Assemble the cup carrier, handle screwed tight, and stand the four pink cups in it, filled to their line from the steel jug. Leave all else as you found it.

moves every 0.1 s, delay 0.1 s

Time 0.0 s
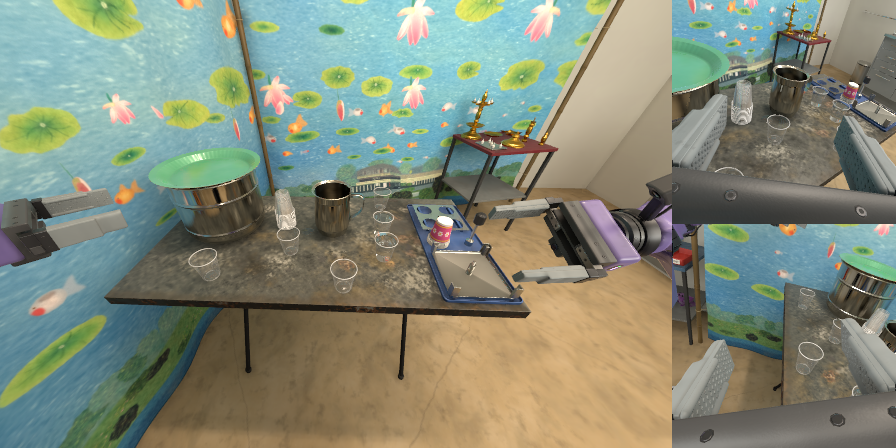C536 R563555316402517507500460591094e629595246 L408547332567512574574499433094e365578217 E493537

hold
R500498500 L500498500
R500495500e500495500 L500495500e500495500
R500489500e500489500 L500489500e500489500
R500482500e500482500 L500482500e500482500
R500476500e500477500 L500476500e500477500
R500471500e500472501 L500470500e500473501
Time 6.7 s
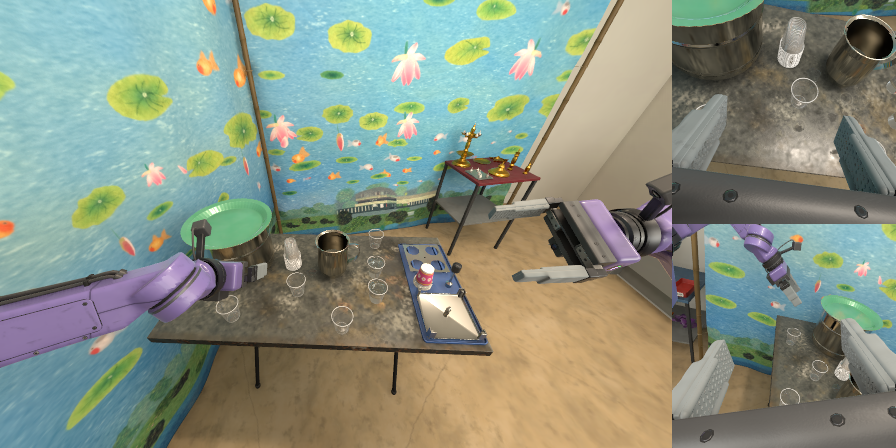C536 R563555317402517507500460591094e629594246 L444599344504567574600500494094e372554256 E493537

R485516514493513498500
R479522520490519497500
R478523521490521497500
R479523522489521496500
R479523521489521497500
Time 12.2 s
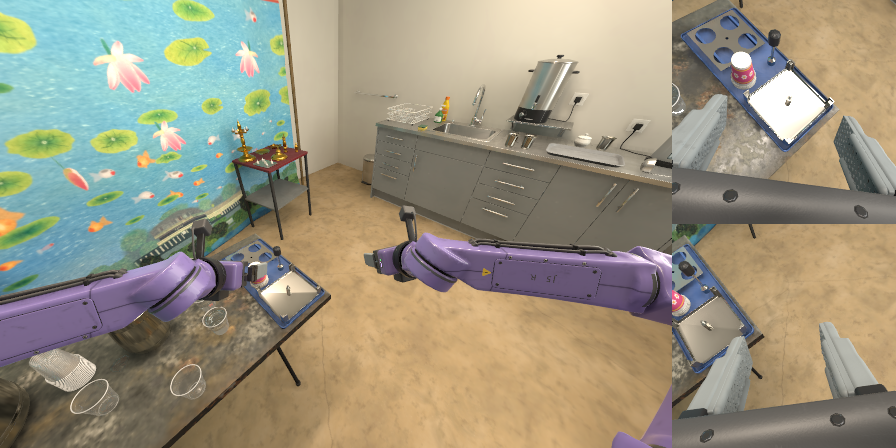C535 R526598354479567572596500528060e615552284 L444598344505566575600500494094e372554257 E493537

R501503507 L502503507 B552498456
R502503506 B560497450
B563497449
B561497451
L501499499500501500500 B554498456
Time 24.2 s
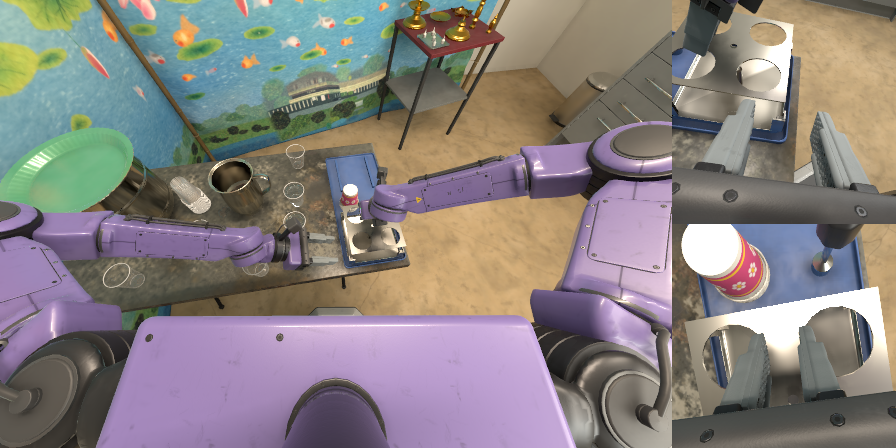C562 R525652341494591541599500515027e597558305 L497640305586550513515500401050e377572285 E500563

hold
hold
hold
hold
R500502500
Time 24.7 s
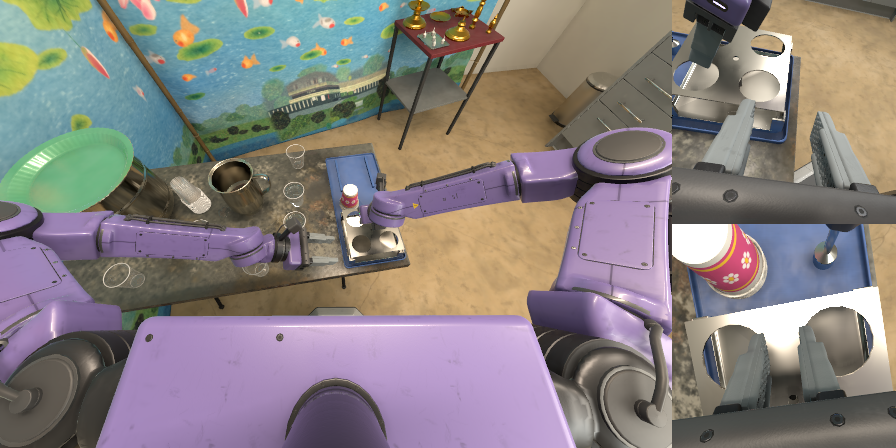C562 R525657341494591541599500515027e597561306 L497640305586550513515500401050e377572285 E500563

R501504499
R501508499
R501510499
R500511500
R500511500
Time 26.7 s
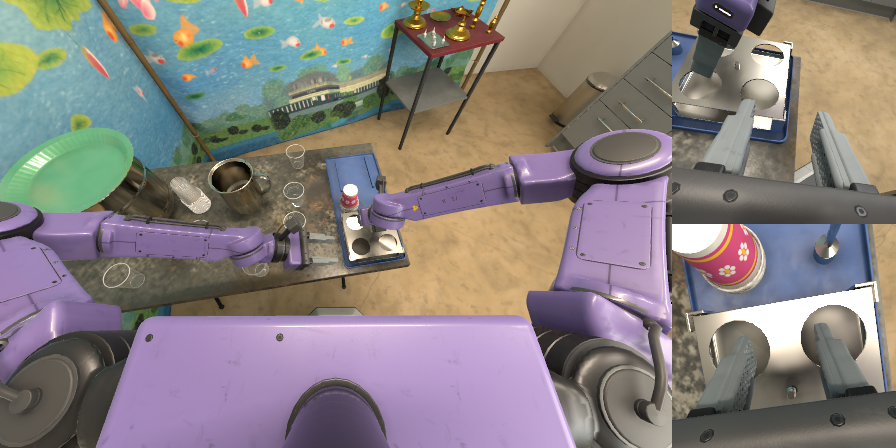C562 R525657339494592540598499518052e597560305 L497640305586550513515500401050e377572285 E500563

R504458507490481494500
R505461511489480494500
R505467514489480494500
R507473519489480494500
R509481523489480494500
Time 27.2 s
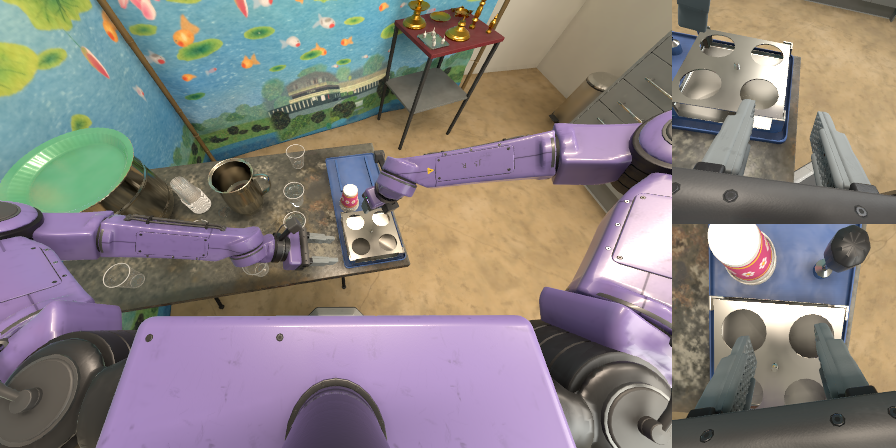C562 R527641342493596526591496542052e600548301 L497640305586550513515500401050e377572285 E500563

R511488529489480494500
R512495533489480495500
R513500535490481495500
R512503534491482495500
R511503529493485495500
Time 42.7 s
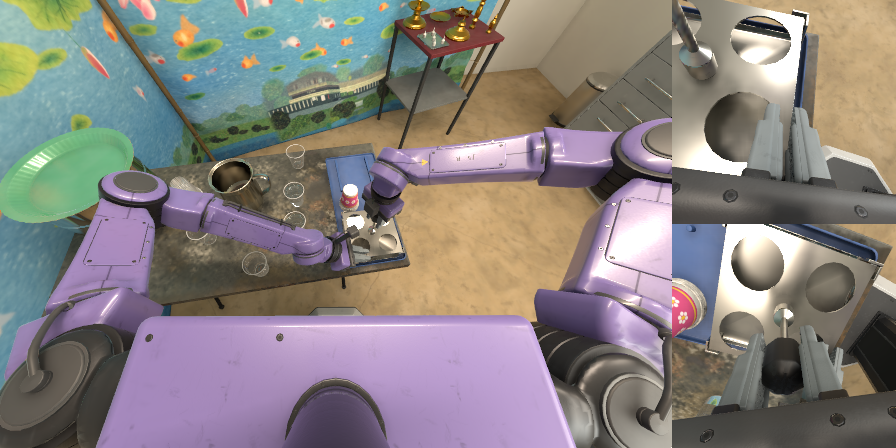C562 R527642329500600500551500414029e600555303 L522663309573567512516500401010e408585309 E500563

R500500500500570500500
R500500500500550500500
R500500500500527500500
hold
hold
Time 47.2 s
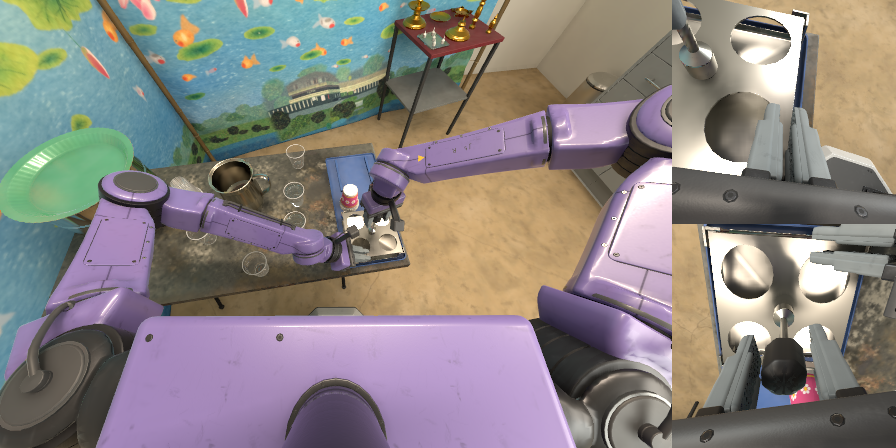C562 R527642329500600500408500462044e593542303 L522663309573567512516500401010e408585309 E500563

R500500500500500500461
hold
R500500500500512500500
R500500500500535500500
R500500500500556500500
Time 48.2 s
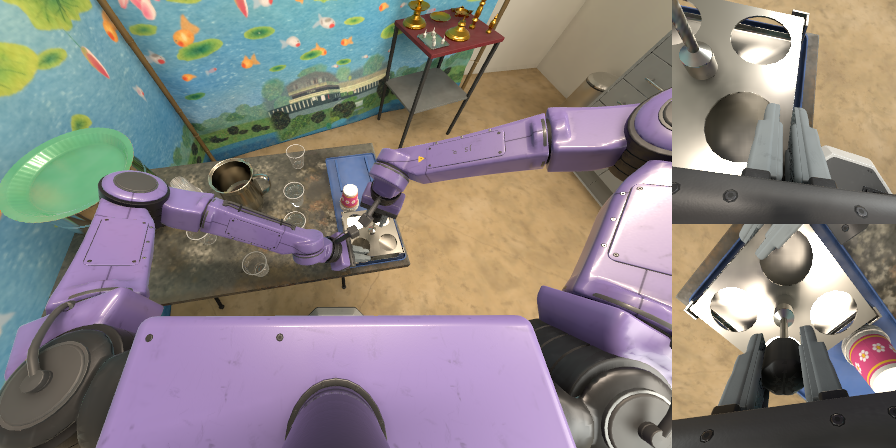C562 R527642329500600500413500550029e594544303 L522663309573567512516500401010e408585309 E500563

R500500500500574500500
R500500500500574500500
R500500500500574500500
R501500500500573500500e503504500
R501500500500573500500
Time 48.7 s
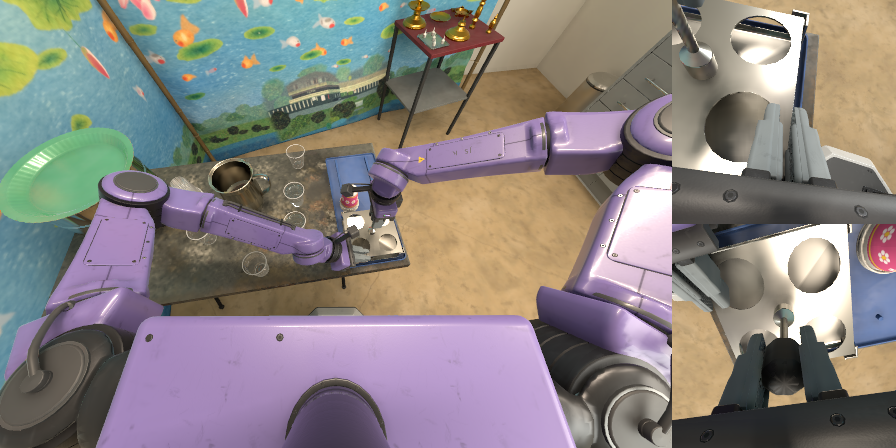C562 R527642329500600500500500600029e595546303 L522663309573567512516500401010e408585309 E500563

R500500500500573500500
R500500500500573500500
R500500500500573500500
R500500500500573500500
R500500500500574500500
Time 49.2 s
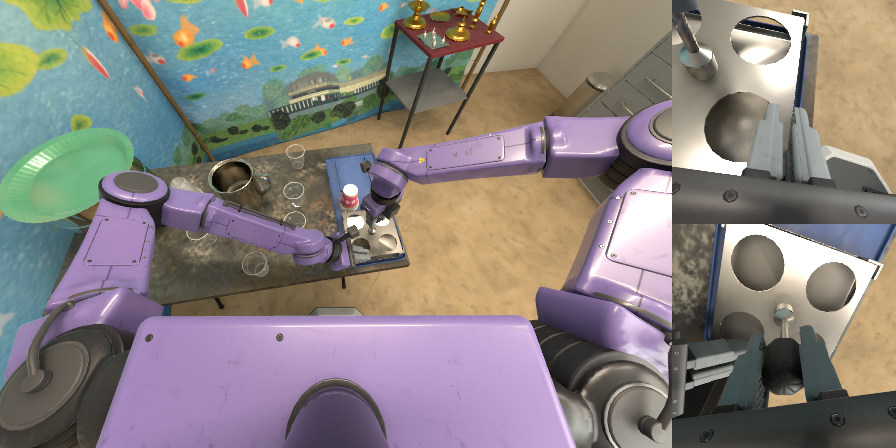C562 R527643329500600500586500551029e596549303 L522663309573567512516500401010e408585309 E500563

R500500500500574500500
R500500500500573500500
R500500500500573500500
R500500500500573500500
R500500500500573500500
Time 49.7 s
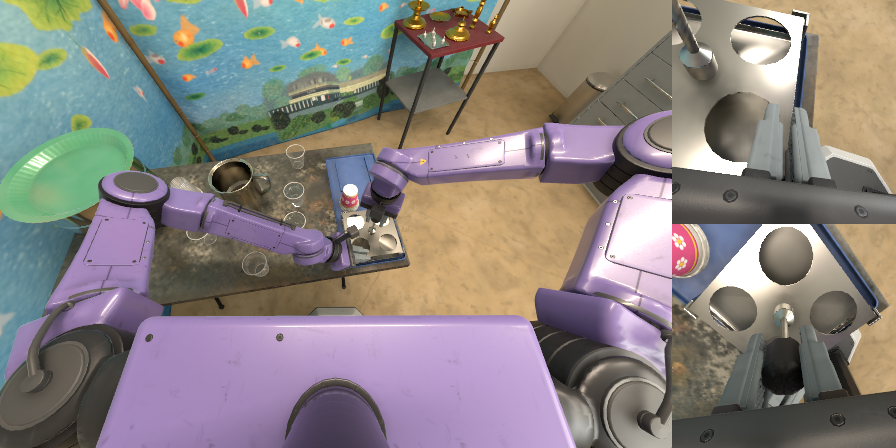C562 R527643329500600500587500451029e598553303 L522663309573567512516500401010e408585309 E500563

R500500500500573500500
R500500500500573500500
R500500500500574500500
R500500500500561500500
R500500500500539500500
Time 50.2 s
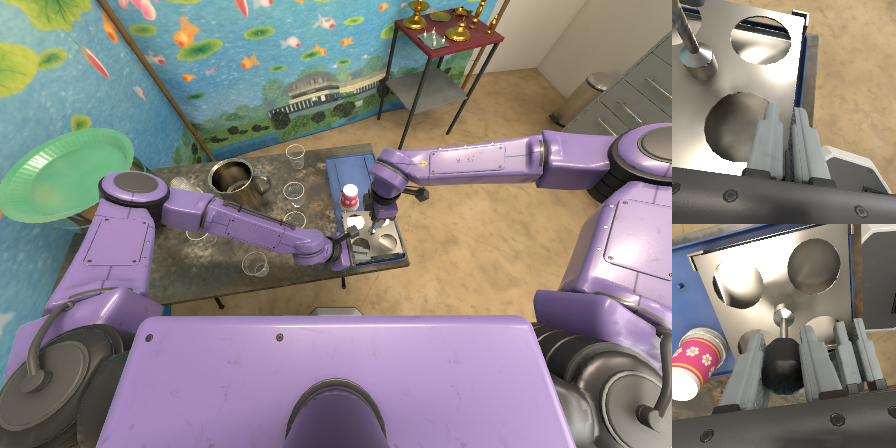C562 R527643329500600500502500400029e600557303 L522663309573567512516500401010e408585309 E500563

hold
hold
hold
hold
R500500500500500500515
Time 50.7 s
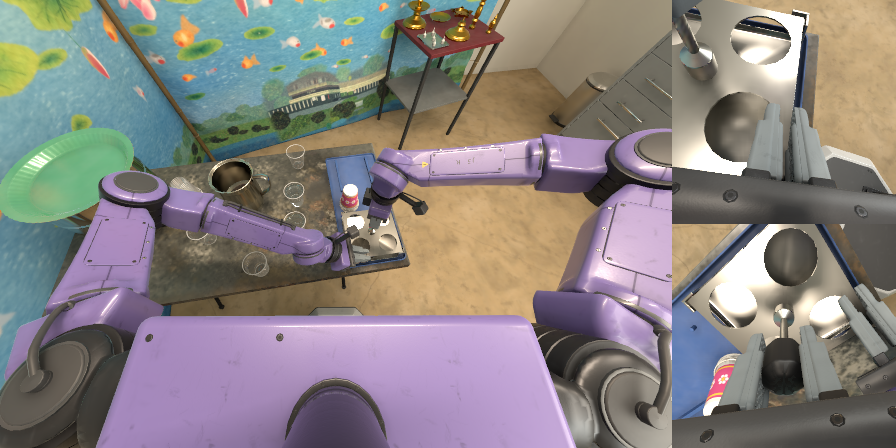C562 R527643329500600500468500405029e601558303 L522663309573567512516500401010e408585309 E500563

hold
hold
hold
R500500500500496500500
R500500500500478500500
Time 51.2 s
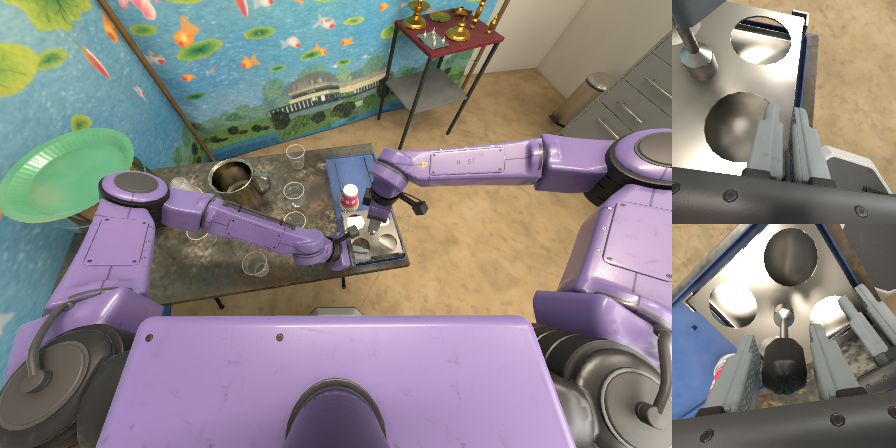C562 R527643329500600500468500405044e601558303 L522663309573567512516500401010e408585309 E500563

R500500500500456500500
R500500500500438500500
R500500500500431500500
R500500500500429500500
R500500501500429500500
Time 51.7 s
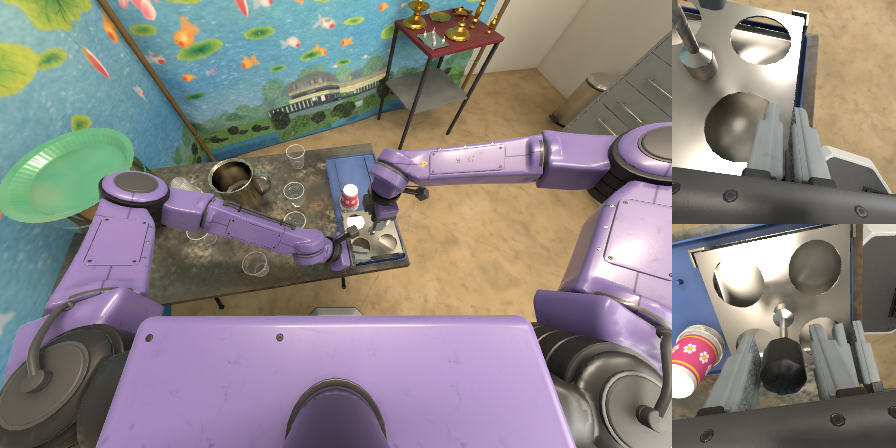C562 R527643329500600500526500403044e600556303 L522663309573567512516500401010e408585309 E500563

R500500500500429500500
R500500501500428500500
R500500500500428500500
R500500500500428500500
R500500500500429500500
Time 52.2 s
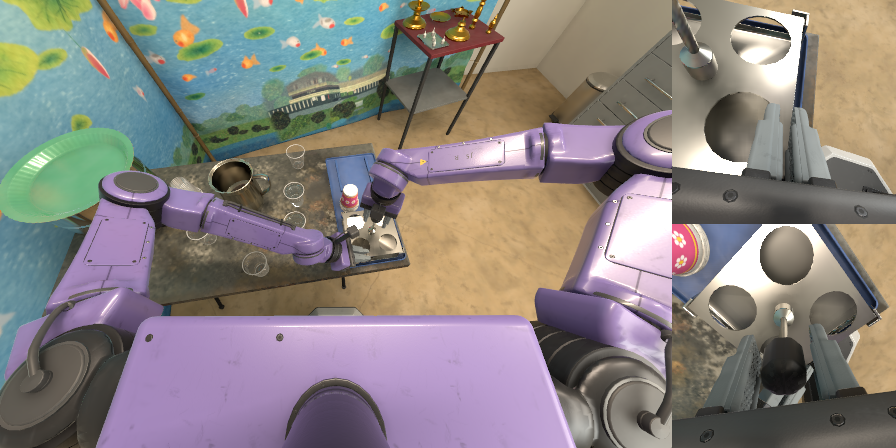C562 R527643329500600500592500462044e598552303 L522663309573567512516500401010e408585309 E500563

R500500500500429500500
R500500500500429500500
R500500500500429500500
R500500500500428500500
R500499500500428500500
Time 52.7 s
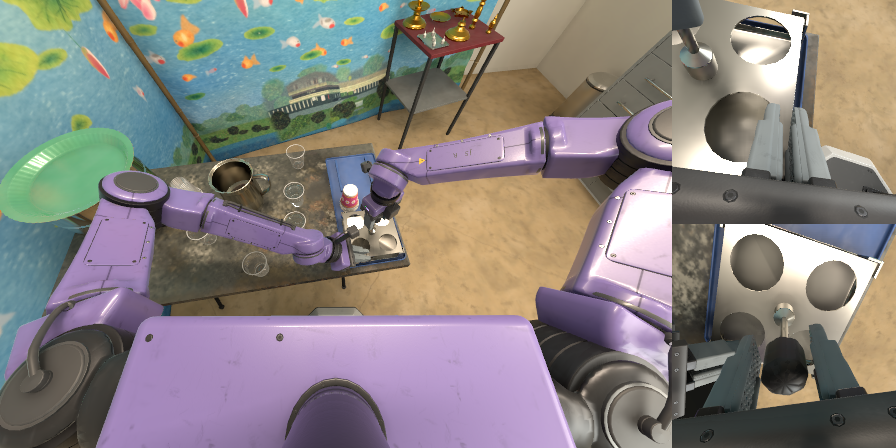C562 R527643329500600500575500566044e596548303 L522663309573567512516500401010e408585309 E500563

R500500500500428500500
R500500500500429500500
R500500500500429500500
R500500500499429500500
R500500500500429500500
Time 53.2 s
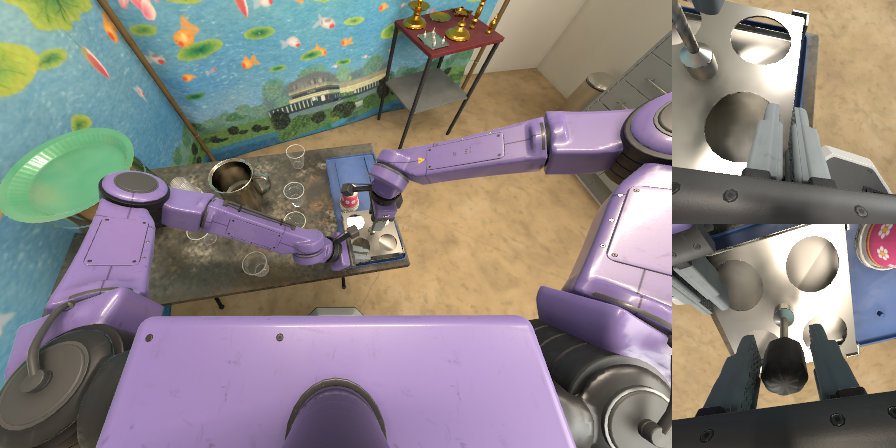C562 R527643329500600500483500599044e594545303 L522663309573567512516500401010e408585309 E500563

R500500501500429500500
R500500500500428500500
R500500500500428500500
R500500500500428500500
R500500500500432500500
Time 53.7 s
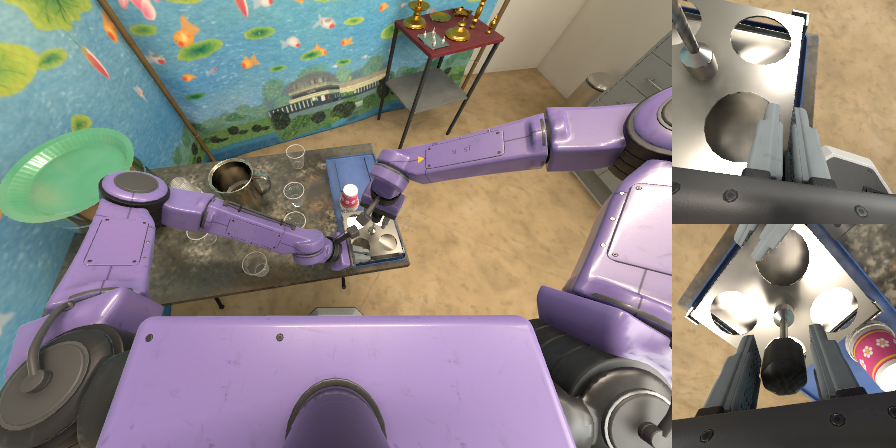C562 R527643329500600500407500537044e593543303 L522663309573567512516500401010e408585309 E500563

R500500500500451499500
hold
hold
R500500500500498500500
hold
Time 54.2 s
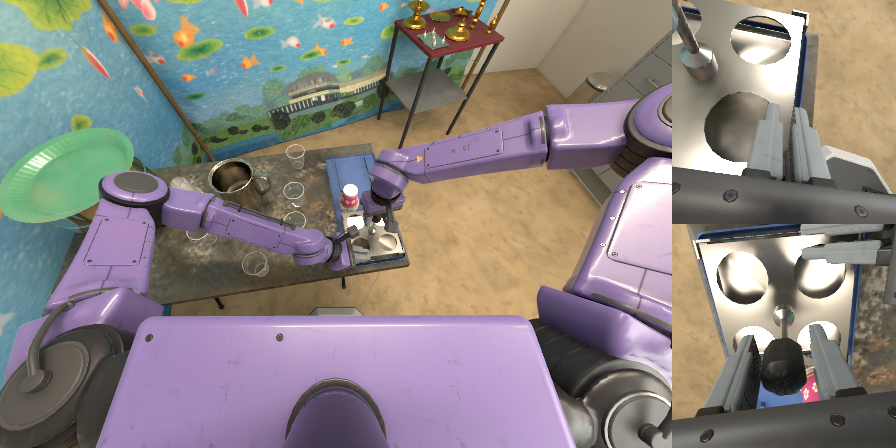C562 R527643329500600500403500475044e592542303 L522663309573567512516500401010e408585309 E500563

R500500500500500500460
R500500500500500500460
R500500500500500500471
hold
R500500500500504500500
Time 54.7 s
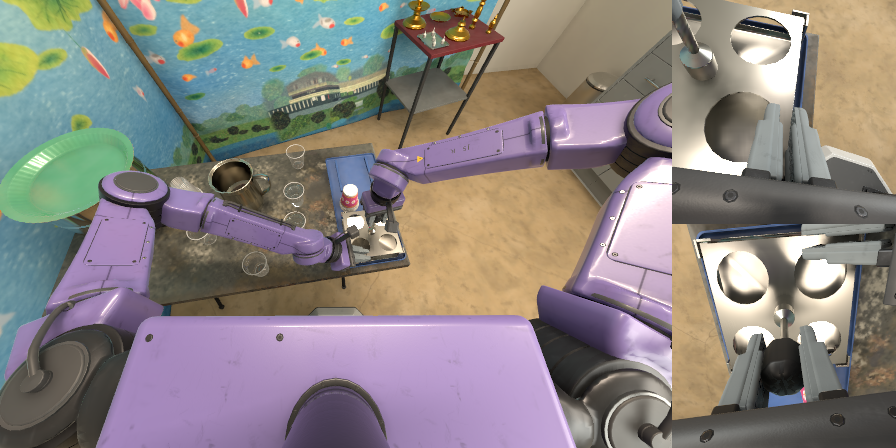C562 R527643329500600500403500474029e592542303 L522663309573567512516500401010e408585309 E500563

R500500500500522500500
R500500500500543500500
R500500500500560500500
R500500500500567500500
R500500500500569500500
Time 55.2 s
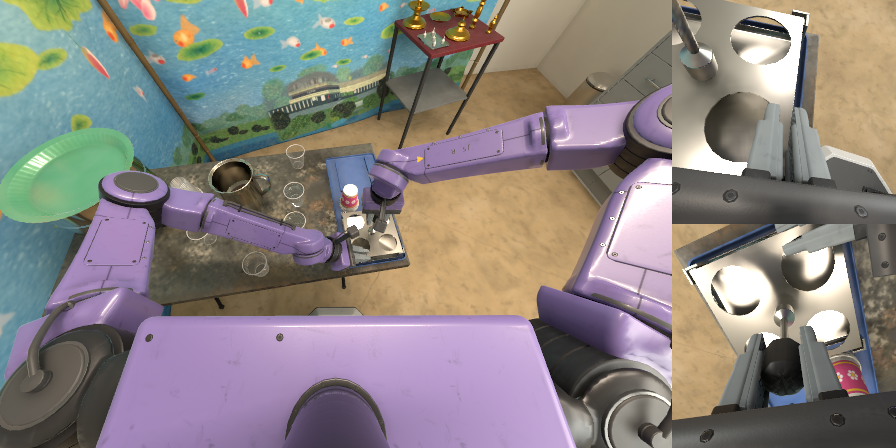C562 R527643329500600500401500511029e593543303 L522663309573567512516500401010e408585309 E500563

R500500500500569500500
R500500500500569500500
R500500500500569500500
R500500500500569500500
R500500500500569500500
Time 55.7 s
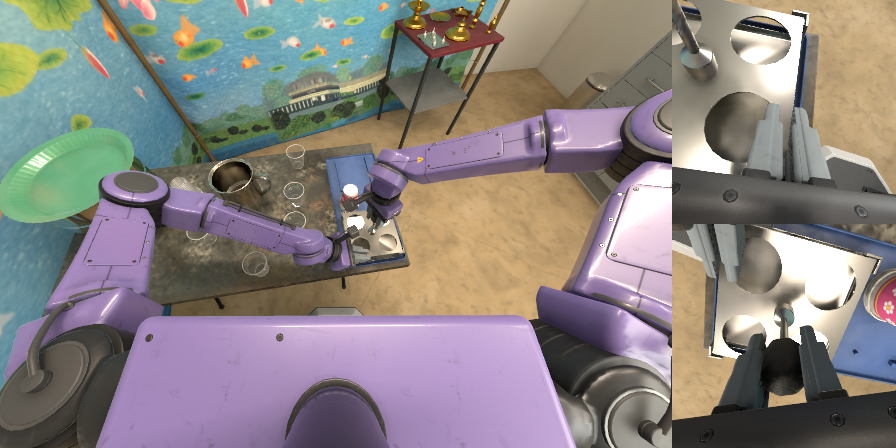C562 R527643329500600500454500589029e594545303 L522663309573567512516500401010e408585309 E500563

R501500500500569500500
R501500500500569500500
R501500500500569500500
R500500500501569500500
R500500500501569500500
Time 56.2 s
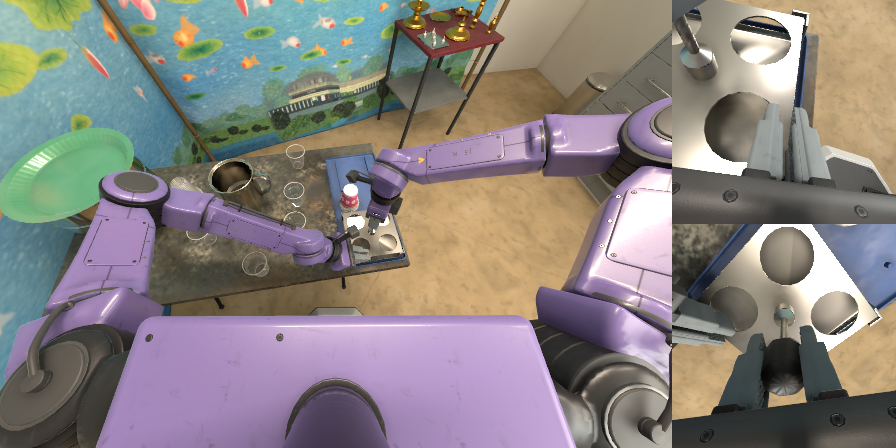C562 R527643329500600500549500587029e596548303 L522663309573567512516500401010e409585309 E500563

R500500500501569500500
R500500500500569500500
R500500500500569500500
R500500500500569500500
R500500500500569500500
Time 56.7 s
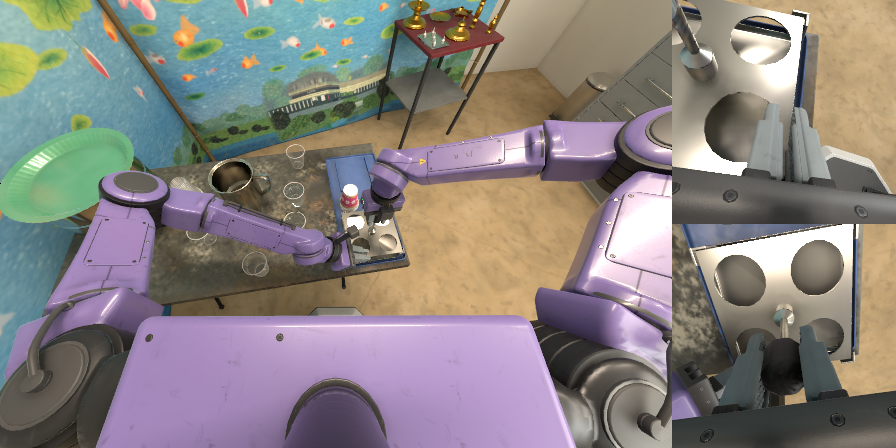C562 R527643329500600500600500508029e598551303 L522663309573567512516500401010e408585309 E500563

R500500500500570500500
R500500500500570500500
R500500500500569500500
R500500500500569500500
R500500500500569500500e504506499
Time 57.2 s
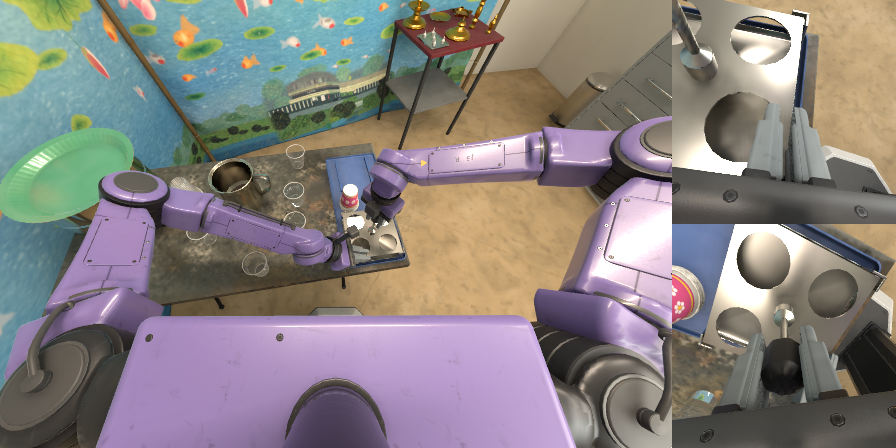C562 R527643329500600500561500421029e599555303 L522663309573567512516500401010e408585309 E500563

R500500500500567500500
R500500500500549500500
hold
hold
hold
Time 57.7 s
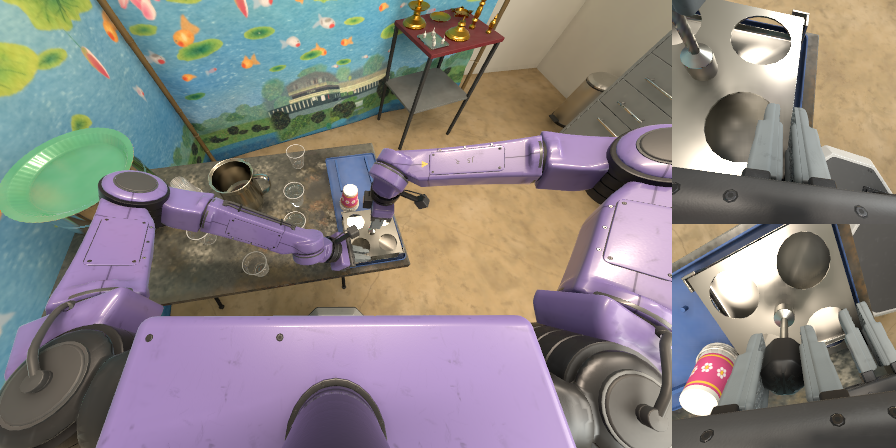C562 R527643329500600500487500401029e600557303 L522663309573567512515500401010e408585309 E500563

hold
R500500500500513500500
R500500500500523500500
R500500500500523500500
hold
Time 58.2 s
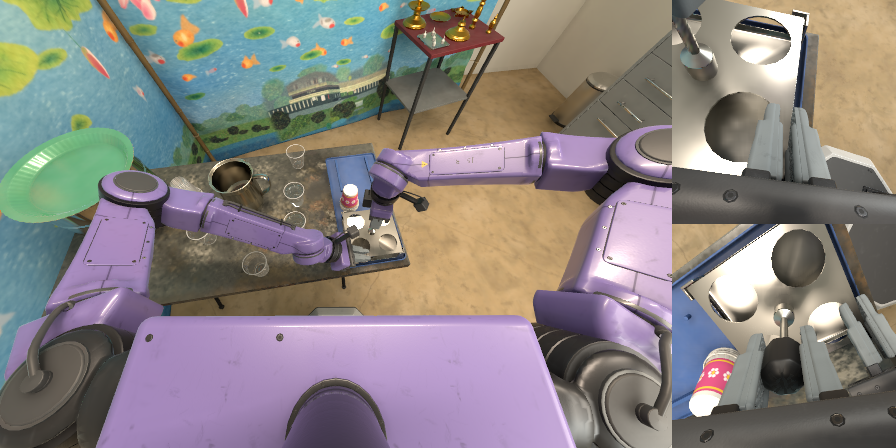C562 R527643329500600500477500403029e601557303 L522663309573567511515500401010e408585309 E500563

hold
hold
hold
R500500500500501500521 L500501500500500500530
hold
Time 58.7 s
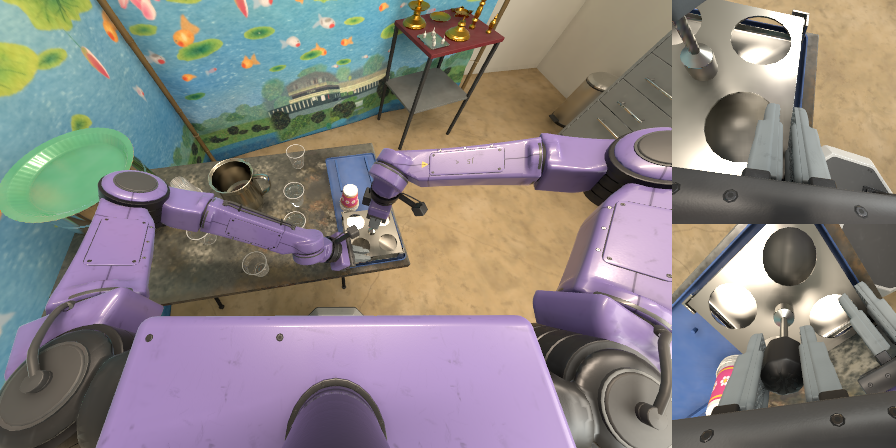C562 R527643329500600500465500406029e601558303 L522663309573567511515500401010e408585309 E500563

hold
hold
R500500500500496500500 L500498500
R500500500500477500500 L496493499
R500500500500454500500 L493486499
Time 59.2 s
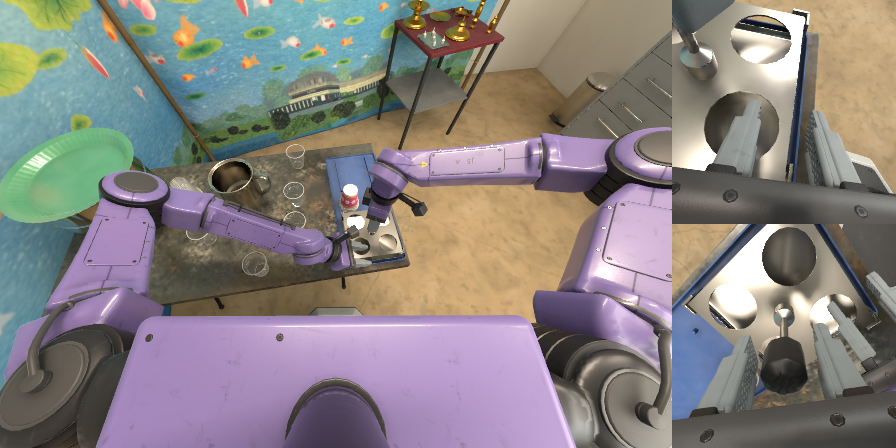C562 R527643329500600500465500406050e601558303 L522663309573567511515500401040e408585309 E500563

R500500500500437500500 L490481499
R500500500500429500500 L490479499500499500540
R500500500500428500500 L492481499498493502540
R500500500500427500500 L494484499497486503527
R500500500500427500500 L497486500496481504500
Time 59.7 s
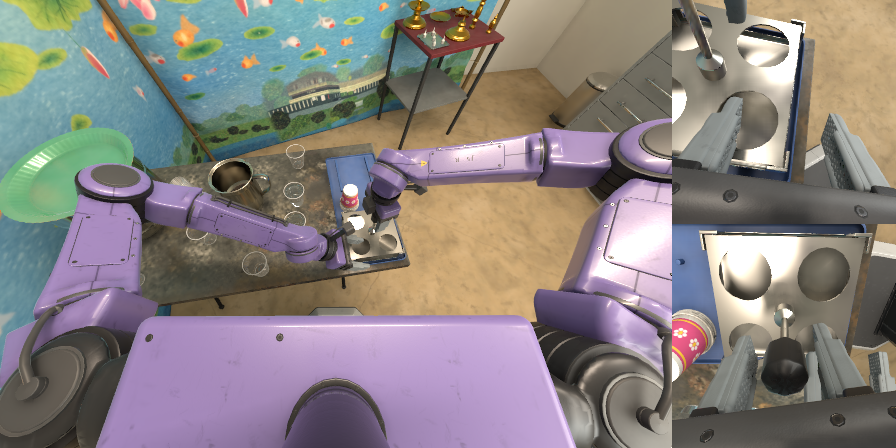C562 R527643329500600500543500410050e599555303 L518656309573567513517500401080e405579308 E500563

R500497500500430500500 L497488500495478505500
R500481500500448500500 L497488501495478505500
R499464502500468500528 L497488500495478505500
R495455509500483500500 L497488500496478505500
R489458519500488500500 L497487499496478506500
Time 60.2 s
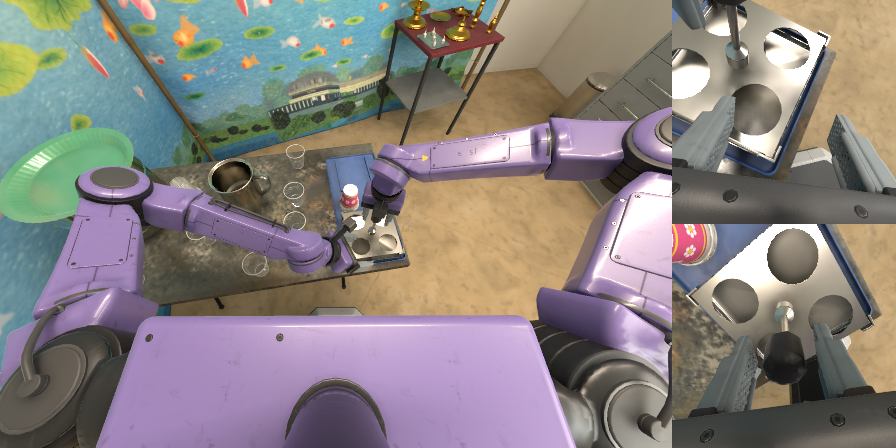C562 R527638329500600500597500474064e598549302 L517651309562573528545495411082e405581308 E500563

R481473535500488500500 L496487500496478506500
R475488549500487500500 L496488500495478506500
R472503554500487500500 L496488500495478505500
R473513551500488500500 L496488499495478505500
R479521541500491500500 L496487499496478505500
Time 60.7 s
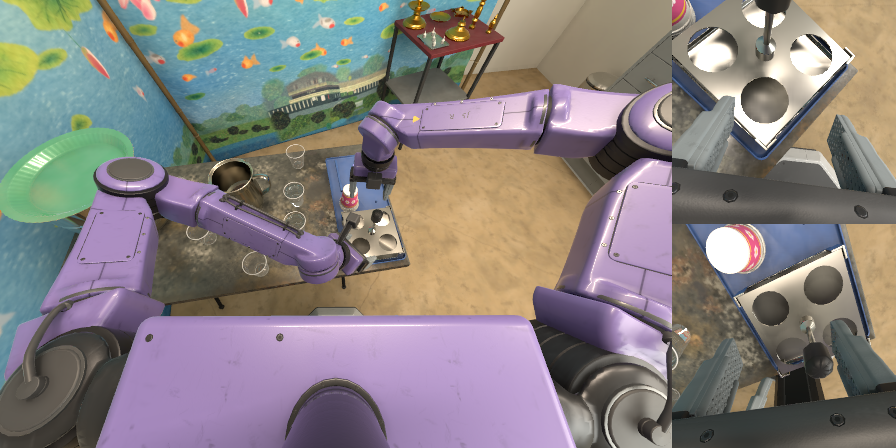C562 R520628343500600500600500492078e589545306 L515646309546580540571495430082e413579312 E500563

R484525531501493500500 L496488498496478506500
R489529523501495501500 L496488498495478506500
R491531519501496501500 L496488498495478506500
R492531516501496500500 L496488498495479505500
R493528513501497500500 L497490497496482504500
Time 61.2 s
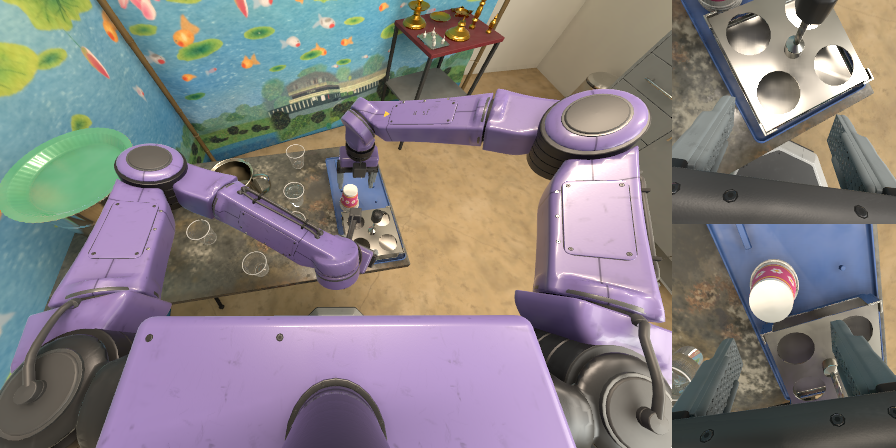C562 R513637357500600500600500503078e577553312 L513640308526585546590497456082e424575315 E500563

R494522510501497500500 L497492498497486503500
R496516508 L498493498498490503500
L499496499499493502500
R499505502
hold
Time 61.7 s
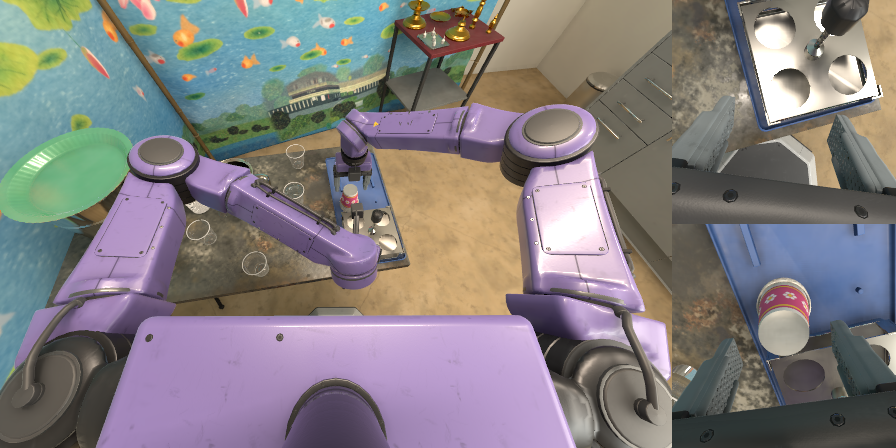C562 R510646361500600500600500507078e572559314 L512637308512588546597500475082e430572316 E500563

hold
hold
R500511500500496500500
R500523500500492500500
R500534500500489500500
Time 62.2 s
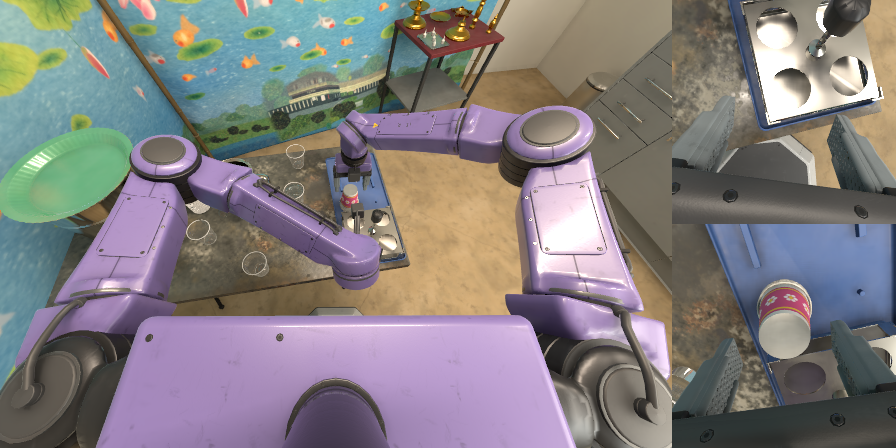C562 R510647361500600500600500507078e572560315 L512637307511588546597500476082e431572316 E500563

R500536500500488500500
R500534500500489500500
R500530500500490500500
R500524500500493500500
R500518500500494500500
